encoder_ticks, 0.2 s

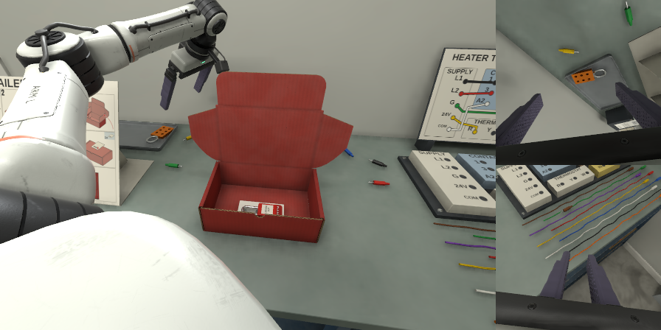R joints 113 39 -96 121 72 -83 83, 515 -130 184, 63 0 -78, 0 -100 0, 30. L joints 132 75 -125 71 63 -102 -83, 388 728 177, -14 55 -82, -95 -32 -6, 128. Torso joints 360. Base. Head 52 38. Camera 123 68 442, 49 62 -62, 79 -62 0
3339,2496,961,3421,2862,1102,2993,30,3548,2896,627,2860,2763,890,1107,128,360,0,0,2048,2639,2480

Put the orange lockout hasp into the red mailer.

3339,2495,961,3421,2862,1101,2994,30,3502,2913,619,2819,2755,935,1106,128,360,0,0,2048,2637,2480
